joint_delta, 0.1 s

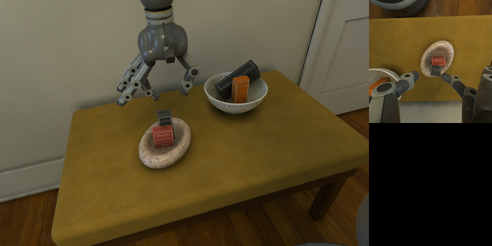R joints -22 43 6 93 -21 51 -67, 603 262 219, 3 0 -100, 8 100 0, 53, tips 0 -39 175, 30 122 159, 0 37 178, -30 124 157. Torso joints 565. Camera 77 337 543, 75 -15 -64, -26 -96 -7

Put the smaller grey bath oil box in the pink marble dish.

done
